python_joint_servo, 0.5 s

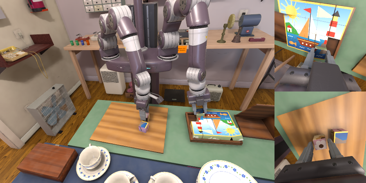R joints -41 45 19 90 0 26 138, 381 86 813, 0 0 -100, 99 -12 0, 49. L joints 24 23 39 106 -63 14 41, 338 367 829, -1 23 -97, 6 -97 -23, 38. Torso joints 692. Base. Camera 895 201 1357, -78 -22 -59, -20 98 -9
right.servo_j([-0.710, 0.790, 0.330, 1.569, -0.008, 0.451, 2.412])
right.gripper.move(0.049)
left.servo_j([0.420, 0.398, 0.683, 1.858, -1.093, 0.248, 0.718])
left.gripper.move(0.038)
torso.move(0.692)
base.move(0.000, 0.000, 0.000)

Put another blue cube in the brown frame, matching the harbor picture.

right.servo_j([-0.711, 0.793, 0.330, 1.567, -0.009, 0.452, 2.413])
right.gripper.move(0.000)
left.servo_j([0.428, 0.401, 0.773, 1.778, -1.158, 0.237, 0.776])
left.gripper.move(0.028)
